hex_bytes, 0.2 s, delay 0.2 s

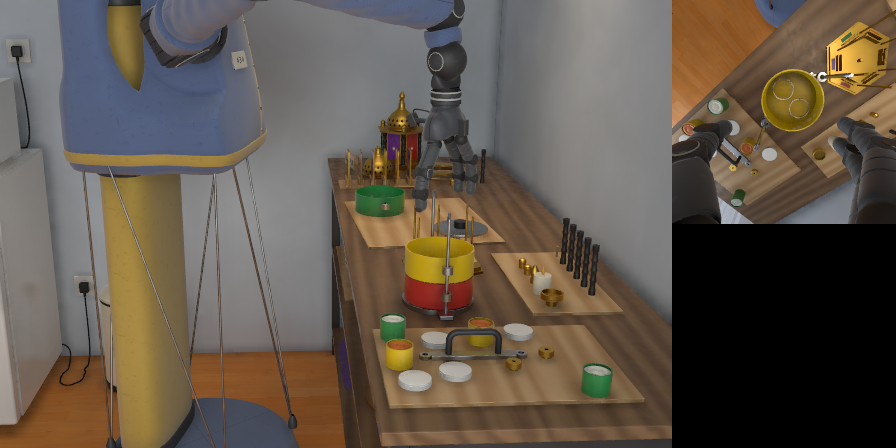R 217 428 1639, 1 100 1, 64 -2 77, 138, tips 0 -80 177, 15 80 178, -15 79 178. Base. Camera 677, 0 29 96, 100 0 0

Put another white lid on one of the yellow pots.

5DF7788A18058037804378008218028007BF8028007A9802800800800
